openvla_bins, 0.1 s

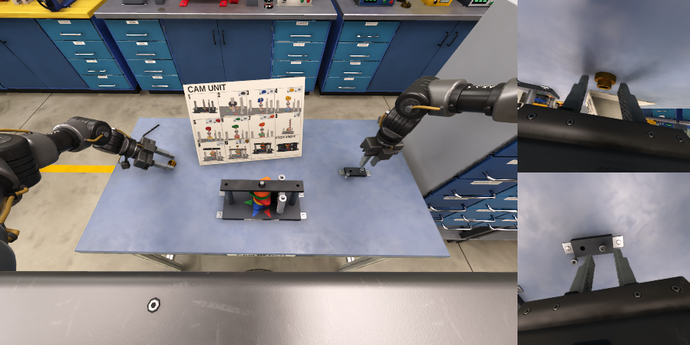R 404 -36 738, 0 54 84, 100 -7 4, 31. L -354 -43 803, 70 30 65, -15 -83 53, 47. Base. Head 0 57. Camera 1523, 0 -54 -84

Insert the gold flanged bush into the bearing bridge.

128 128 128 128 128 128 73 128 128 128 128 128 128 110 128 128 128 128 128
